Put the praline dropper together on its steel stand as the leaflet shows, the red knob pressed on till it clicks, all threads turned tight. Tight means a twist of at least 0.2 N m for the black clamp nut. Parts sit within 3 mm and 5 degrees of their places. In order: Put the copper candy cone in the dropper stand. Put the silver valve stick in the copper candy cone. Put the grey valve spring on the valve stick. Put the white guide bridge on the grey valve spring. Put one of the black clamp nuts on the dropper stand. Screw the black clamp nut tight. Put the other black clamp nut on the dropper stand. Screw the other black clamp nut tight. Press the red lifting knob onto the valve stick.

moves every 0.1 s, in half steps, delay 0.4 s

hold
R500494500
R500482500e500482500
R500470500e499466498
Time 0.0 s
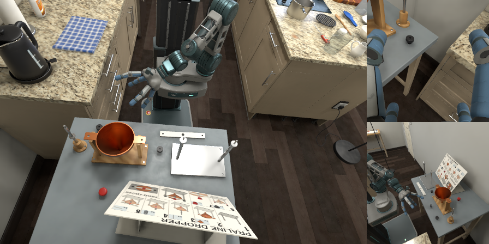C558 R463685395422550462481539590160t500407658i593500658m500593658r407500658e557609458

R498468501e497464497
R500480500e499478498
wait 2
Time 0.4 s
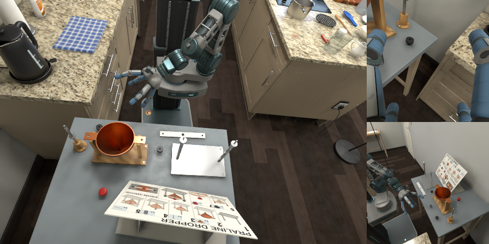C558 R463681395422550462481539590160t500407658i593500658m500593658r407500658e557606458

hold
hold
hold
R499498498
R502496490499500498500
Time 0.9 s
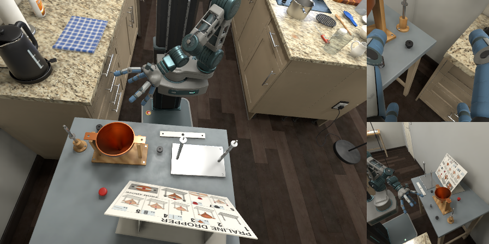C558 R463678395422550462481539590160t500407658i593500658m500593658r407500658e557603458

R507488475498498496500
R513480459498496495500
R519470444494492492500
R527460427493490490500e513500490
R536450417494488487500e516502486
R544440406494484485500e512502488
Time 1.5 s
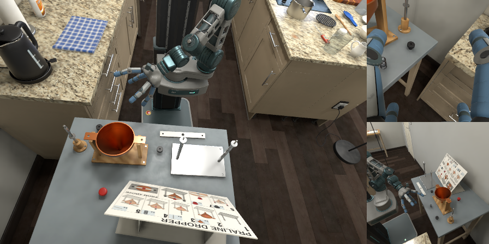C558 R464676392423551461481540589160t500407658i593500658m500593658r407500658e557603457

R554432404494482485500e507504490
R565424404495480485500e505506491
R574418409497476484500e500508491
R580412419497472484500e495506493
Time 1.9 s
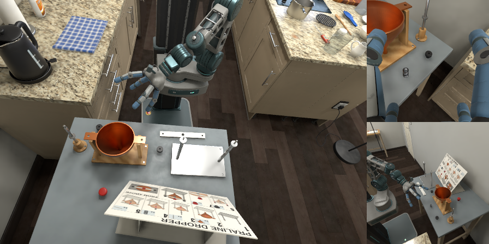C558 R471667375431555453478546586160t500407658i593500658m500593658r407500658e560603455

R584408433498472486500e492508497
R587408449501472487500e486510497
R586412467501470488500e482512499
R578418483504470489500e477512502
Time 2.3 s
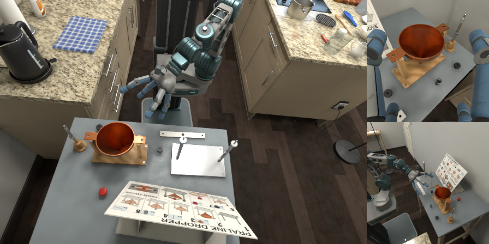C558 R486651356446561442470551581160t500407658i593500658m500593658r407500658e559605454

R572426501506472493500e474514500
R565434513505474496500e473514503
R553442522505478496500e471514504
R543452527505482498500e469510505
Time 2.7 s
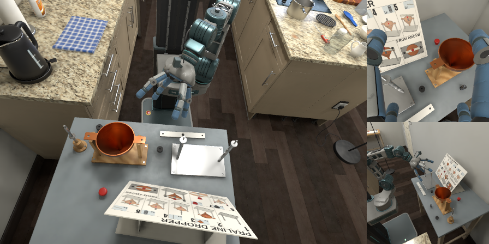C558 R505632346464565433459553574160t500407658i593500658m500593658r407500658e555607454

R532462528505484498500e470512502
R524472524504486500500e475510502
R513482520
R512490512502494499500
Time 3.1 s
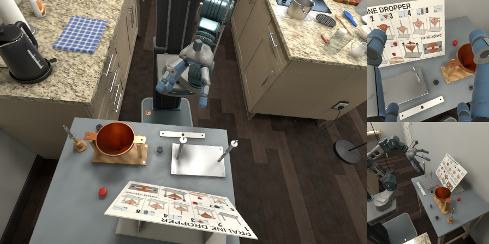C558 R518618350478569431448552568160t500407658i593500658m500593658r407500658e550609455

hold
hold
hold
hold
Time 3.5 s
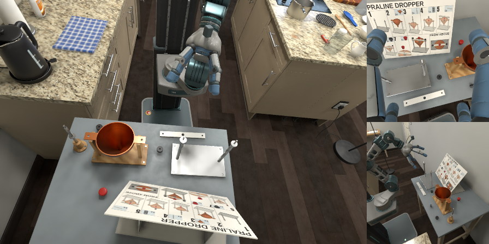C558 R523613355483570431443550565160t500407658i593500658m500593658r407500658e547611456

hold
B508500496
B523500488
B537499479
